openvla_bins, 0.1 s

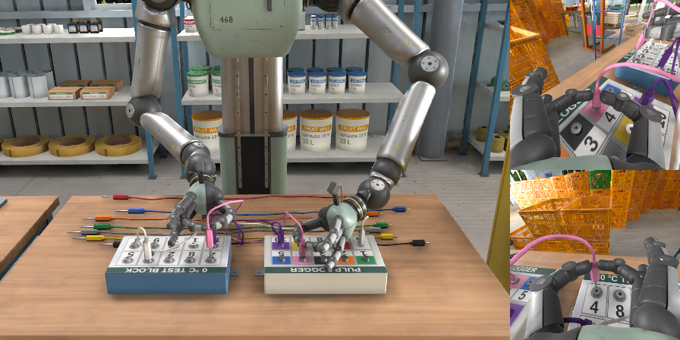R -100 126 1100, 16 56 -81, -99 7 -14, 7, tips 0 -14 130, 23 78 145, 0 11 132, -23 78 145. L 103 163 1116, -76 46 -46, -59 -19 79, 7, tips 0 16 130, 23 -77 146, 0 -10 131, -23 -78 145. Base. Camera 671, -2 -92 -38

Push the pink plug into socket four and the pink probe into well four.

128 128 128 128 128 128 0 128 128 128 128 128 128 128 128 128 128 128 128 128 128 128 128 128 128 0 128 128 128 128 128 128 128 128 128 128 128 128 128 128 128
